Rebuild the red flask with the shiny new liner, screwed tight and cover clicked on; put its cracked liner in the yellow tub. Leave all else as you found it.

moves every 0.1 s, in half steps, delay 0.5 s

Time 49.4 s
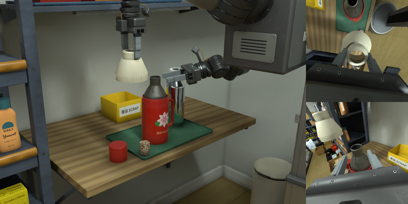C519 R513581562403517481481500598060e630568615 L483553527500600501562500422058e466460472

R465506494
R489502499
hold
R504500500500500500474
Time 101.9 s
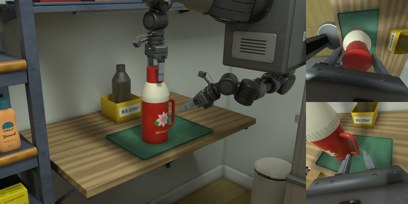C519 R533616573425558533540500592036e636589587 L504580562500600500461500592086e479485513

L459474431
R498500499 L467482445
L483490470
L496496491
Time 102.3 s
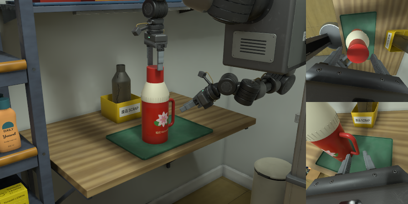C519 R533616573425558533540500592036e636589587 L503568560500600500461500592086e478475508

hold
hold
hold
hold
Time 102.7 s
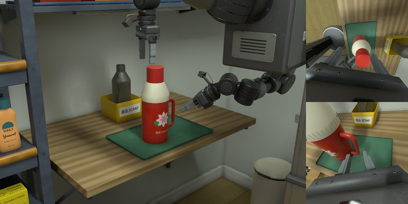C519 R532616572425558533540500592036e636588587 L495561547500600500461500592086e471469495

hold
hold
hold
hold
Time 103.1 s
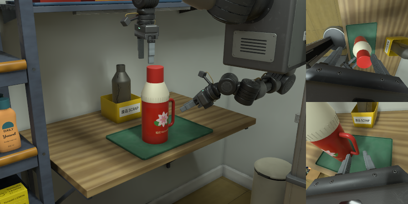C519 R533616573425558533540500592036e636588587 L495560546500600500461500592086e470469494

hold
hold
hold
hold
